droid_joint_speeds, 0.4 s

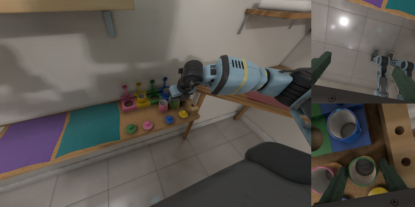R joints 120 55 -89 111 -110 77 -121, 566 -268 53, 35 0 -94, -2 -100 -1, 58. L joints 29 113 30 128 122 -94 46, 354 352 240, 0 0 -100, 0 -100 0, 110. Torso joints 289. Base. Head -20 46. Camera 225 -28 441, 65 -24 -72, -35 -94 0

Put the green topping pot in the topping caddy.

[0.03, 0.00, -0.07, 0.00, 0.00, -0.05, 0.01, 0.48, 0.00, 0.00, 0.00, 0.00, 0.00, 0.00, 0.00, 0.00, 0.001, 0.000, 0.000, 0.000, 0.00, 0.00]
